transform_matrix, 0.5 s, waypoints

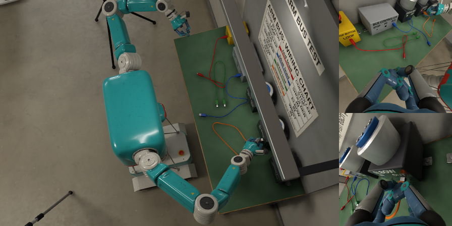R 595 -237 53, 70 56 -44, -33 -28 -90, 6, tips 0 9 111, -17 0 74, 0 29 127, 13 0 96. L 387 363 186, 43 -60 -68, 2 -74 67, 22, tips 0 -6 112, -17 0 76, 0 -41 123, 12 0 97. Base. Camera 248 -586 1577, -4 37 -93, 97 -21 -12
right matrix: 0.628 -0.332 0.704 0.595 -0.778 -0.285 0.560 -0.237 0.015 -0.899 -0.437 0.053; gripper: 0.006; thumb: 0.000 0.009 0.111; index: -0.017 0.000 0.074; middle: 0.000 0.029 0.127; ring: 0.013 0.000 0.096
left matrix: 0.905 0.018 0.425 0.387 0.298 -0.740 -0.603 0.363 0.304 0.672 -0.675 0.186; gripper: 0.022; thumb: 0.000 -0.006 0.112; index: -0.017 0.000 0.076; middle: 0.000 -0.041 0.123; ring: 0.012 0.000 0.097
base: 0.000 0.000 0.000

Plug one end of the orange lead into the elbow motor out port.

right matrix: 0.626 -0.328 0.707 0.597 -0.779 -0.284 0.558 -0.237 0.018 -0.901 -0.434 0.054; gripper: 0.004; thumb: 0.000 0.022 0.095; index: -0.017 0.000 0.080; middle: 0.000 0.044 0.125; ring: 0.014 0.000 0.097
left gripper: 0.006; thumb: 0.000 -0.018 0.098; index: -0.017 0.000 0.080; middle: 0.000 -0.042 0.123; ring: 0.014 0.000 0.097
